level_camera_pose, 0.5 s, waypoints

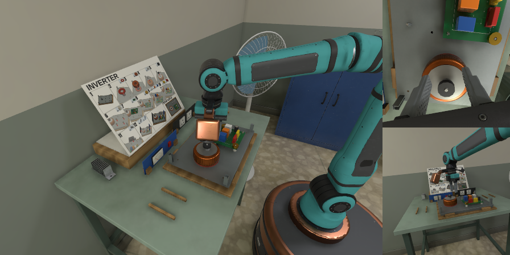R 68 432 577, 2 100 3, 99 -1 -17, 48. Base. Camera 1385, -1 58 82, 100 1 0
R517608394502600503599499483048 B500500500

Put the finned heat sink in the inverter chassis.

R472608369503600505592495539048
